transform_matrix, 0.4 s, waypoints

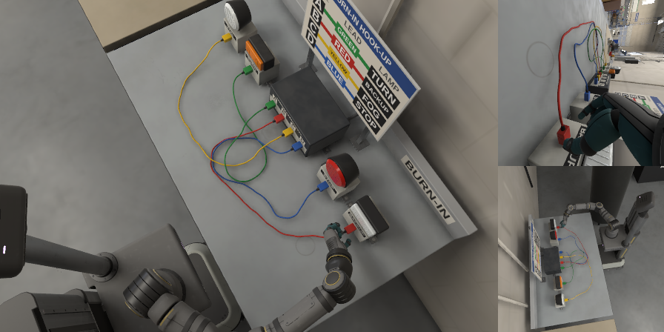R 608 -117 74, 70 1 -72, -3 100 -1, 25, tips 13 14 105, 13 66 105, 5 37 62. Base. Camera 283 -150 1255, 15 28 -95, 87 -49 0
matrix: -0.716 -0.030 0.697 0.608 -0.029 0.999 0.014 -0.117 -0.697 -0.010 -0.717 0.074; gripper: 0.025; thumb: 0.013 0.014 0.105; index: 0.013 0.066 0.105; middle: 0.005 0.037 0.062
base: 0.000 0.000 0.000

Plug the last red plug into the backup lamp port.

matrix: -0.719 -0.033 0.694 0.516 -0.029 0.999 0.018 -0.117 -0.695 -0.008 -0.719 0.101; gripper: 0.041; thumb: 0.013 0.003 0.105; index: 0.013 0.076 0.105
